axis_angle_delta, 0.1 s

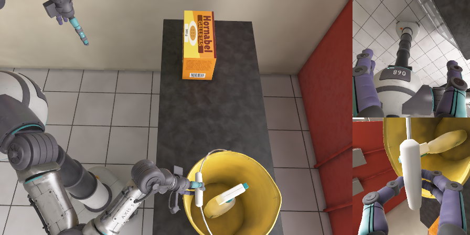R 264 -512 350, 52 -52 -67, -47 48 -74, 15, tips 0 -12 94, 8 15 95, -8 15 95. L 272 -45 565, 0 0 -100, 0 -100 0, 83, tips 0 50 96, 8 -49 97, -8 -49 97. Camera 100 -574 1077, 33 31 -89, 72 -70 2

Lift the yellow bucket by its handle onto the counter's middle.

right position: 1.4 -1.4 1.5; rotation: -0.79 -0.62 0.01 0.2; gripper: 0.0; thumb: 0.0 1.5 -0.7; index: 0.0 -1.3 -0.4; middle: 0.0 -1.3 -0.4
left position: 0.0 0.0 0.0
